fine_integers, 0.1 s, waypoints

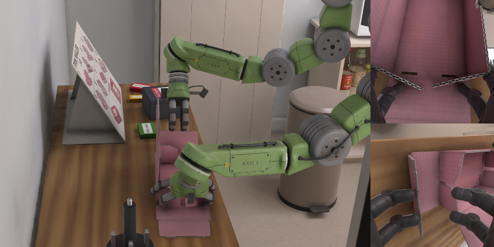R 511 -185 67, 6 60 -80, 7 79 60, 45, tips 18 -28 129, 18 32 131, -18 32 131, -18 -25 126. L 529 103 28, -1 -63 -78, -100 3 -1, 126, tips 19 76 146, 18 -80 144, -18 -50 147, -18 47 146. Base. Camera 726 1344 866, -14 -88 -45, -99 14 3
51093,-18493,6657,1252,29419,9886,4467,1838,-2833,12870,1842,3234,13119,-1842,3189,13100,-1842,-2476,12636,52877,10284,2849,18022,-18602,6442,12610,1889,7556,14572,1842,-8012,14381,-1842,-4983,14716,-1842,4673,14561,0,0,0

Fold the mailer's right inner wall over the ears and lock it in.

51150,-17353,6209,1133,29582,9890,4809,1838,-3133,13069,1842,3221,13189,-1842,3259,13108,-1842,-3486,13432,52262,10073,1366,17909,-18571,6330,12582,1891,7415,14633,1842,-7340,14670,-1842,-4463,14809,-1842,4792,14718,8,-8,-5
